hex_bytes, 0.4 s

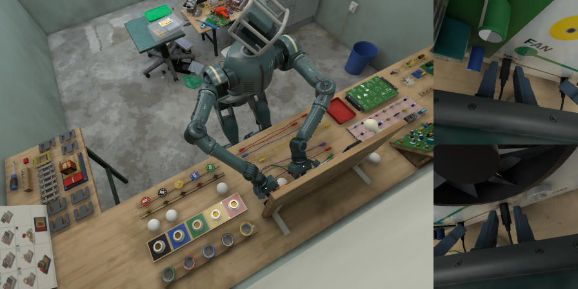R 209 1088 290, 63 68 -38, -77 49 -40, 25. L 330 1086 354, 13 74 -66, -85 -26 -45, 25. Base. Camera 1145, -7 88 48, 100 8 0

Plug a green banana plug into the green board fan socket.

7F28016FE7F98107EAC607EA7FB7038078017FDC61800800800
